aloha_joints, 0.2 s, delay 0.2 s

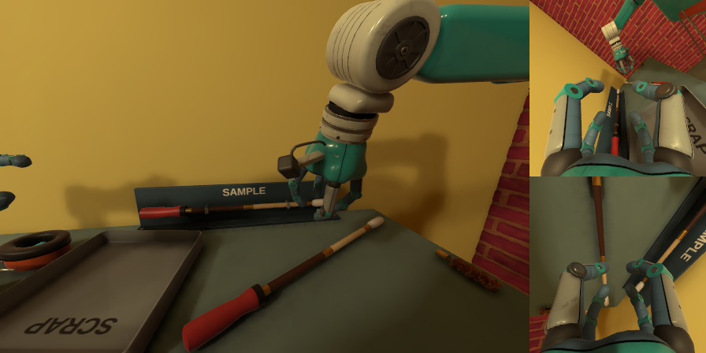R joints 82 51 -74 126 65 -87 110, 432 -145 978, 42 -1 -91, 87 -31 40, 36, tips 0 -25 123, 25 0 123, 0 25 124, -25 0 123. L joints 16 43 5 95 -46 84 -164, 410 274 1053, 0 -100 4, -100 -1 -10, 55, tips 0 34 123, 34 0 123, 0 -34 123, -34 0 123. Torso joints 451. Base. Camera 169 -14 1094, 96 -14 -24, -15 -99 0
[0.286, 0.750, 0.085, 1.663, -0.802, 1.472, -2.867, 0.43, 0.000, 0.034, 0.123, 0.034, 0.000, 0.123, 0.000, -0.034, 0.123, -0.034, 0.000, 0.123, 1.427, 0.895, -1.295, 2.194, 1.132, -1.518, 1.924, 0.29, 0.000, -0.025, 0.123, 0.025, 0.000, 0.123, 0.000, 0.025, 0.124, -0.025, 0.000, 0.123, 0.451, 0.000, 0.000, 0.000]

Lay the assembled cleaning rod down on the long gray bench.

[0.285, 0.750, 0.085, 1.663, -0.803, 1.471, -2.867, 0.44, 0.000, 0.033, 0.123, 0.034, 0.000, 0.123, 0.000, -0.034, 0.123, -0.035, 0.000, 0.123, 1.430, 0.896, -1.292, 2.195, 1.136, -1.521, 1.926, 0.29, 0.000, -0.025, 0.123, 0.025, 0.000, 0.123, 0.000, 0.025, 0.124, -0.026, 0.000, 0.123, 0.451, 0.000, 0.000, 0.000]
